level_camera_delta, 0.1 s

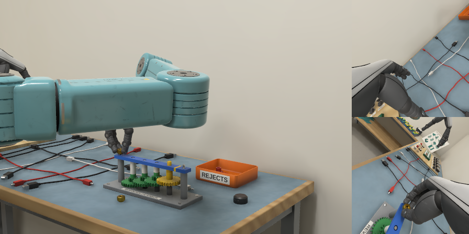R -137 277 1134, 1 100 0, -76 1 65, 9, tips 15 35 124, 24 60 125, 6 59 125. L -449 169 1287, 0 100 0, -62 0 -78, 96, tips 15 12 123, 21 -106 124, 4 -106 125. Base. Camera 375, 0 17 98, 100 1 0

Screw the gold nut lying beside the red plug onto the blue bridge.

R500499500501548501491t502518493i498490496m500491495 L500500500 B500500500
